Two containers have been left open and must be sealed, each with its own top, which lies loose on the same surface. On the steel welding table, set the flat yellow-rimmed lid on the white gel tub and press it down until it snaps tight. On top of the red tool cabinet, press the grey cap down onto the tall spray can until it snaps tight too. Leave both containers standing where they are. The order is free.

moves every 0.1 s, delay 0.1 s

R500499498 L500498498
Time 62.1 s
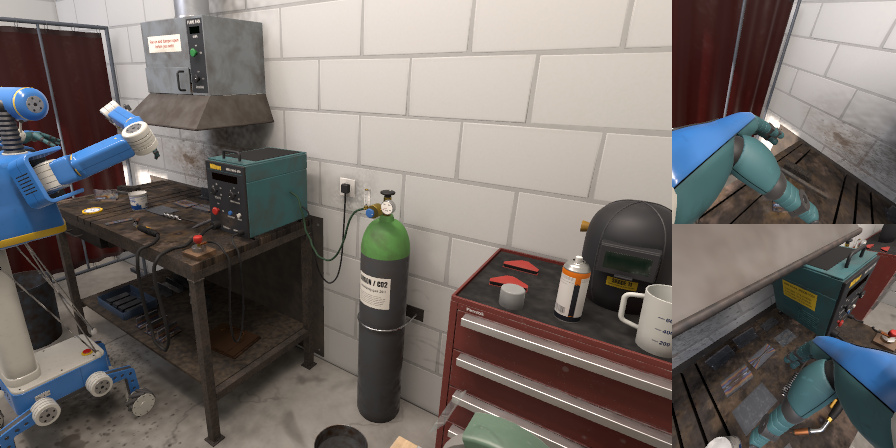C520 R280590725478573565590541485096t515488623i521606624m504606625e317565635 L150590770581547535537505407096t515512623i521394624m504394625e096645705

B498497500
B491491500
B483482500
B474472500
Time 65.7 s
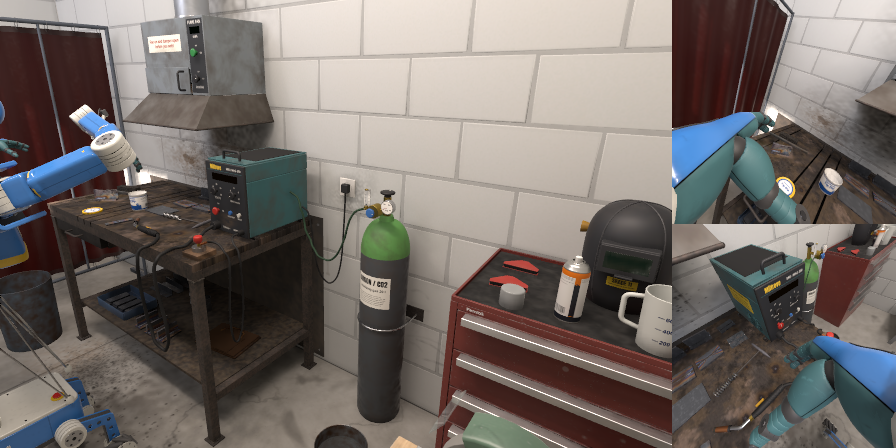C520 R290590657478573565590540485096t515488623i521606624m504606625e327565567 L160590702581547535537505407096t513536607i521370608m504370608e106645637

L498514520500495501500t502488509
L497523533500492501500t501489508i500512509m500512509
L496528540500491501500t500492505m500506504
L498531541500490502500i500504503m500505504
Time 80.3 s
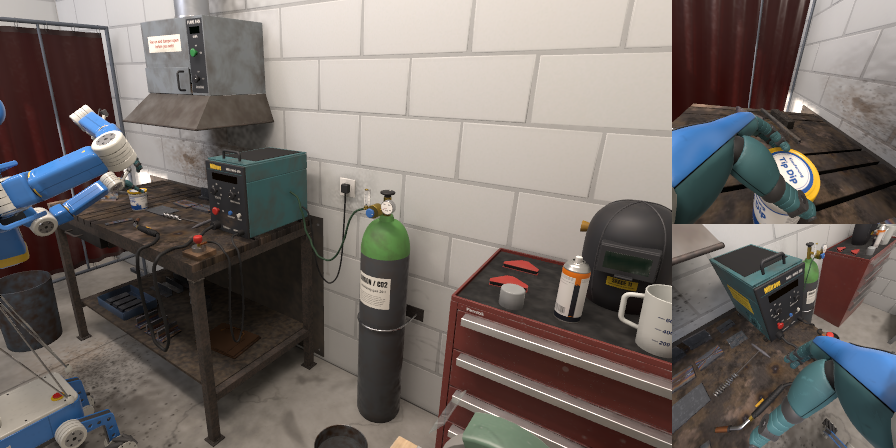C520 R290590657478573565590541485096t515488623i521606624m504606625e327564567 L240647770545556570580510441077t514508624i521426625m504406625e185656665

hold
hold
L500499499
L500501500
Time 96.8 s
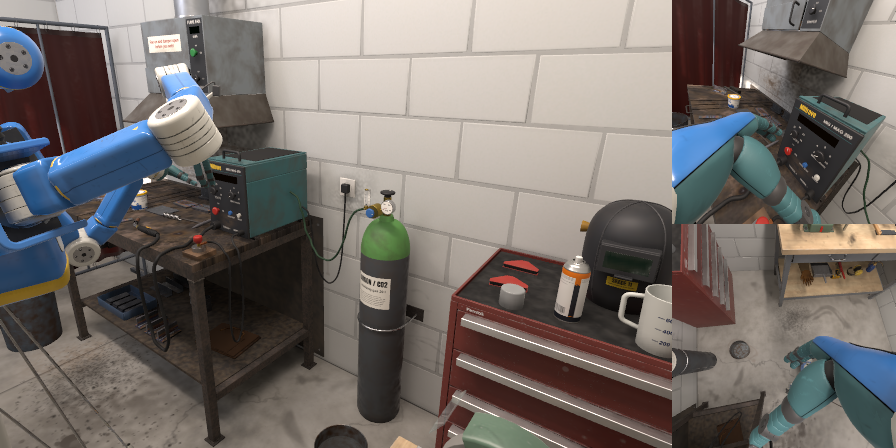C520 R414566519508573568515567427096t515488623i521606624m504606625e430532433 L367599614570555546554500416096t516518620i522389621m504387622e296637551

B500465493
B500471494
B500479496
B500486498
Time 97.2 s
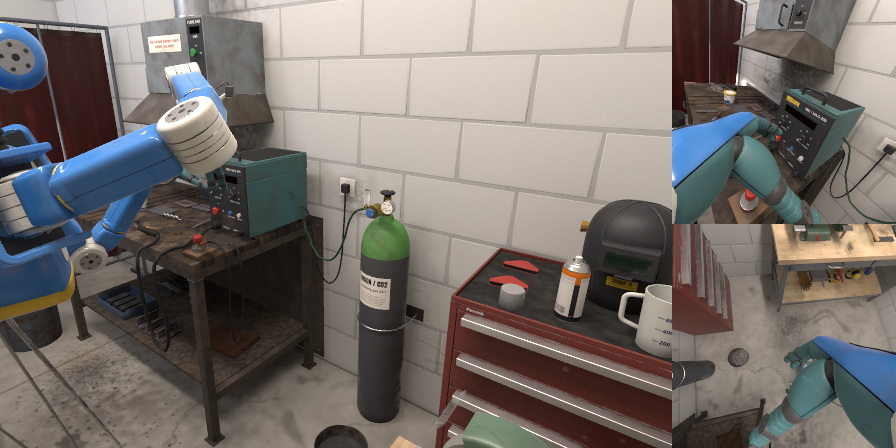C520 R425566505509573568513567427096t515488623i521606624m504606625e439532419 L380599601571555544553500415096t516518620i522389621m504387622e308637540

B500494499
B503498496
B510499489
B519498480
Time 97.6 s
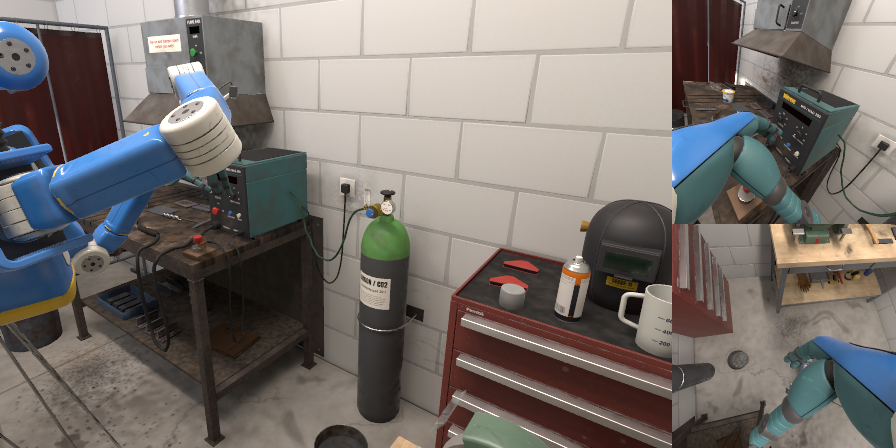C520 R428565501510573568513566426096t515488623i521606624m504606625e442532415 L383599598571555544552500415096t516518620i522389621m504387622e311638537

B528496470
B536494461
B544492452
B551491444
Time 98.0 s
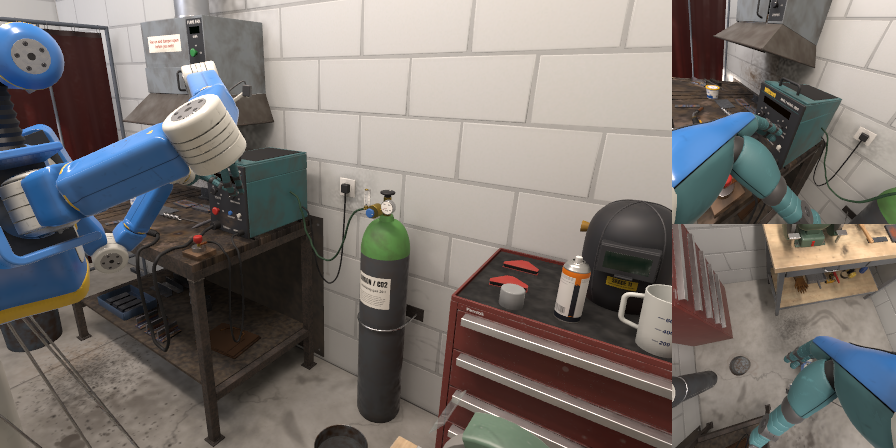C520 R439565499516573566508566425096t515488623i521606624m504606625e448532410 L402599599575554538545500411096t516518620i522389621m504387622e327637542

B556491438
B562490431
B566488426
B570487423
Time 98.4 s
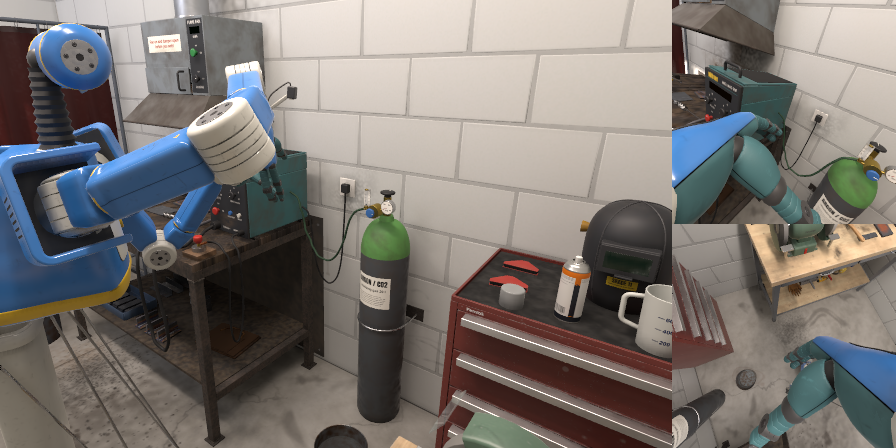C520 R467565487527573563494566425096t515488623i521606624m504606625e460532398 L448599592580555524529500404096t516518620i522389621m504387622e364637549

B573486420
B574486417
B573486417
B573486418
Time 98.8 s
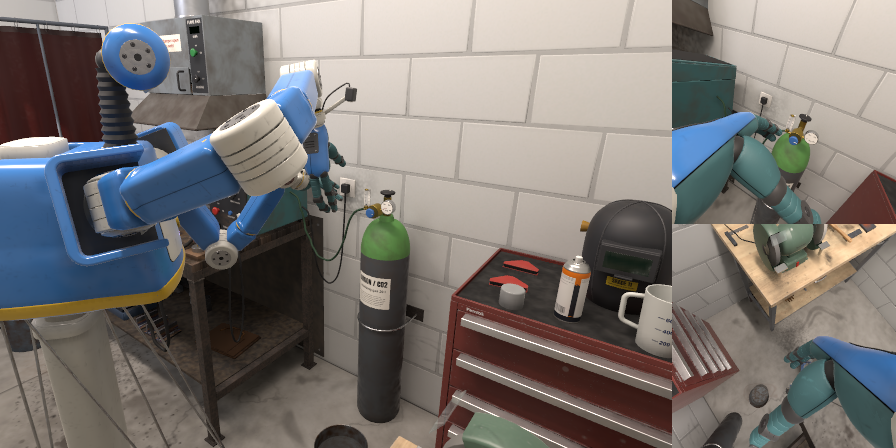C520 R496565468539573556480566428096t515488623i521606624m504606625e472532380 L497599575583555508510500400096t516518620i522389621m504387622e413637549

B572486420
B569487424
B566488427
B561489433
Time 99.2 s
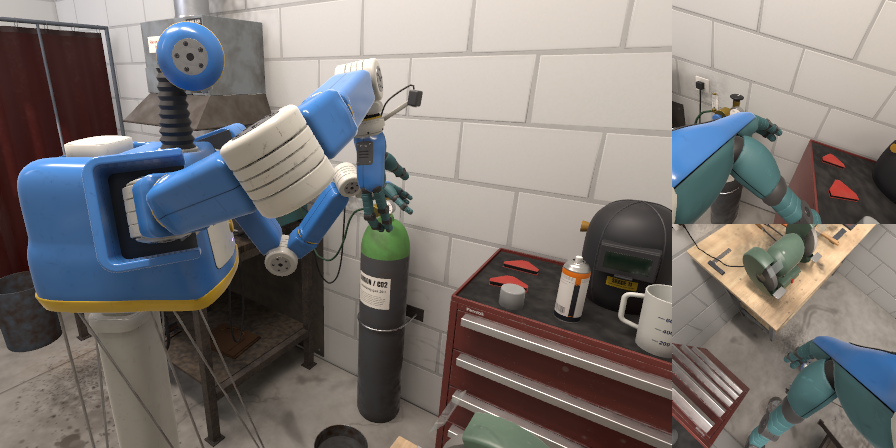C520 R526566435551573545462566435096t515488623i521606624m504606625e479532359 L555599538583555487484500401096t516518620i522389621m504387622e460637537

B555490439
B549492446
B541494454
B534495462
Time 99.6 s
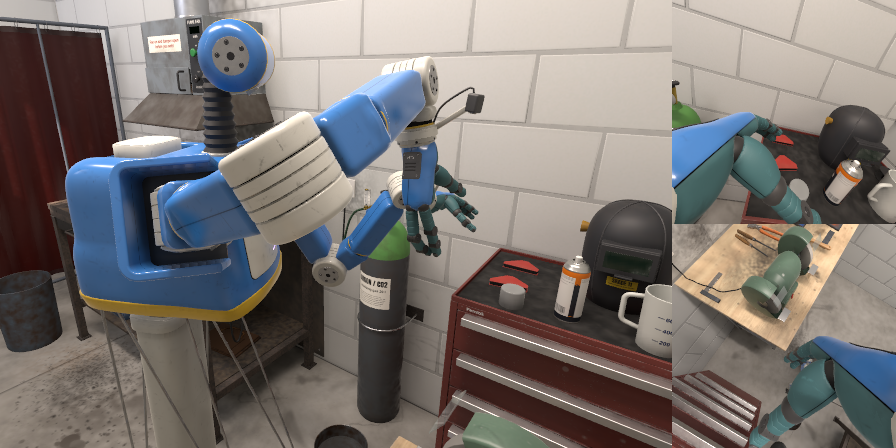C520 R542566408558573535451566443096t515488623i521606624m504606625e483532342 L588599505579555473467500406096t516518620i522389621m504387622e494637521

B525496471
B517498481
B508499491
hold
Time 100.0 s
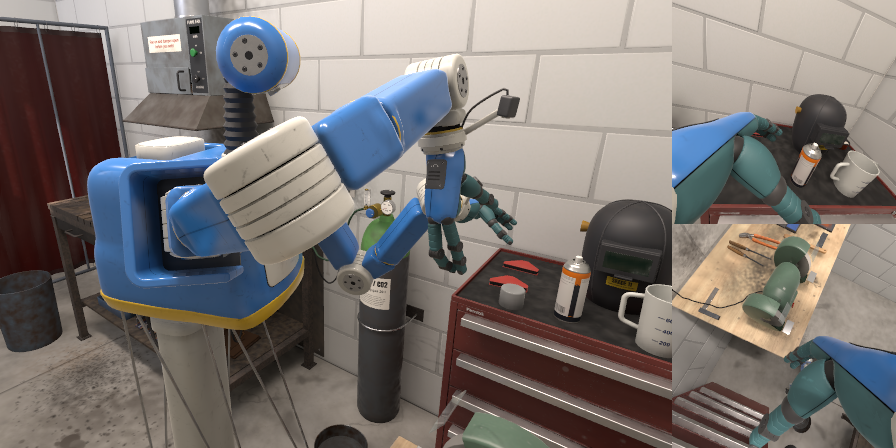C520 R548566394561573530446566448096t515488623i521606624m504606625e483532334 L602599486576555466459500409096t516518620i522389621m504387622e510637510

hold
hold
hold
hold
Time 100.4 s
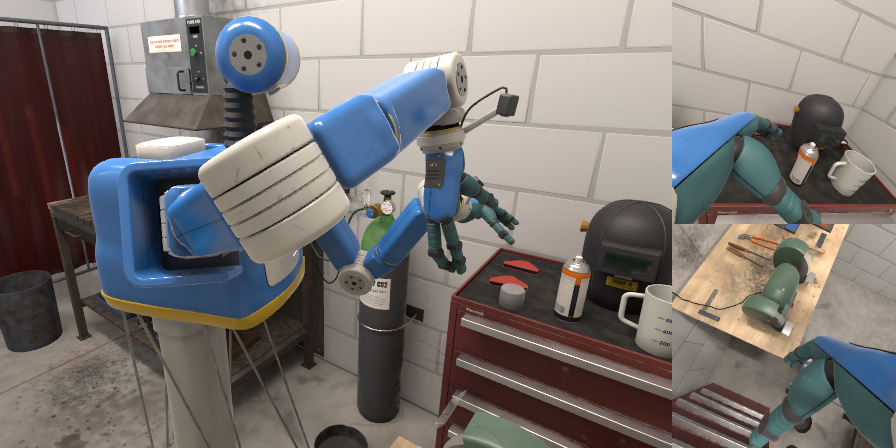C520 R547565394562573529446566448096t515488623i521606624m504606625e483532333 L602599486576554465458500409096t516518620i522389621m504387622e511637510

hold
hold
hold
L496509508501498500500t500498501i500504502m500504502
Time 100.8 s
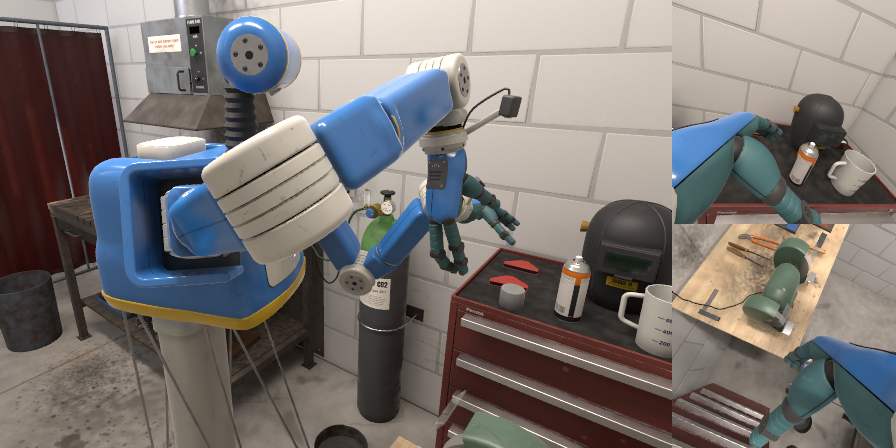C520 R547566394562573530446566448096t515488623i521606624m504606625e483532333 L602599485576555465458500409096t516518620i522389621m504387622e511637510

L494521516502495499500t499492503i500505502m500504501
L492532522503493499500t500494502m500503501
L491535525503493499500t500499501i500504502m500504502e467511516
L490537527504493499500t500495503m500504502e466510517
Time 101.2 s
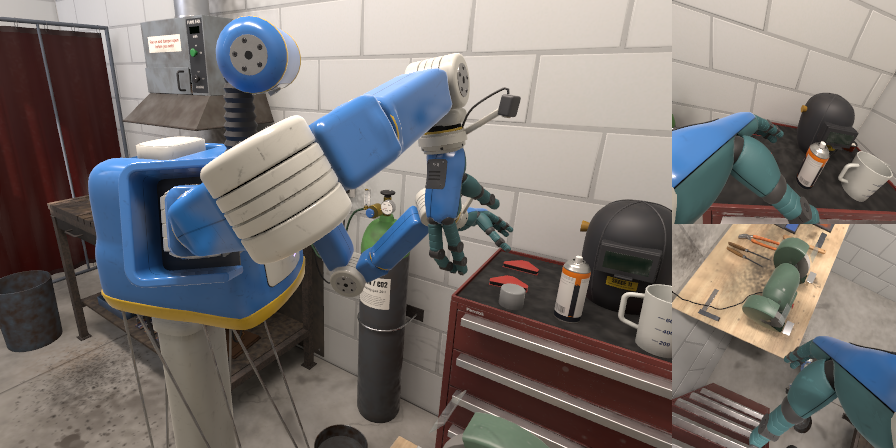C520 R547566394562573530446566448096t515488623i521606624m504606625e483532333 L601606491578555471464503407096t515513622i521393623m504391623e504641513

L490537527504492499500e467508515
L491537526503492499500t500497501i500503501m500504500e468506512
L491537525503492499500t500499500m500505500e471504510
L491535524503492499500t500498500i500503501e473503509
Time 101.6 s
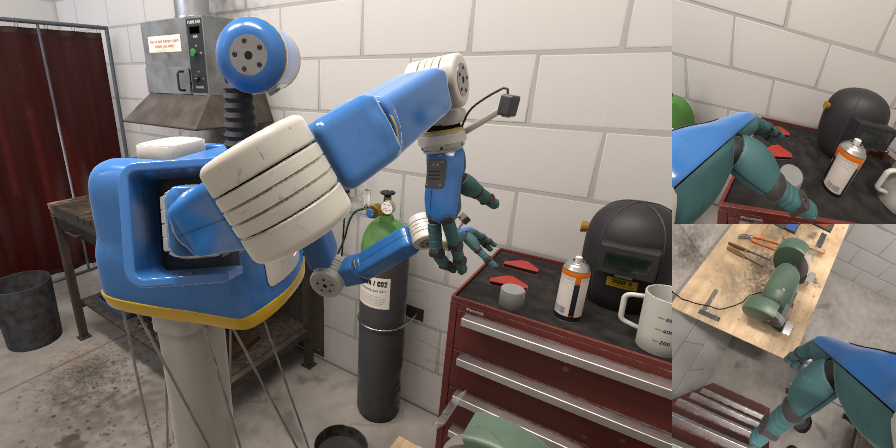C520 R547565394562573529446566448096t515488623i521606624m504606625e483532333 L597622502582555482474508404096t516509624i521396625m504395625e490644519

L492533523503493499500i500503500
L493527520503494500500i500502500
L494521515502495500500
L497510508
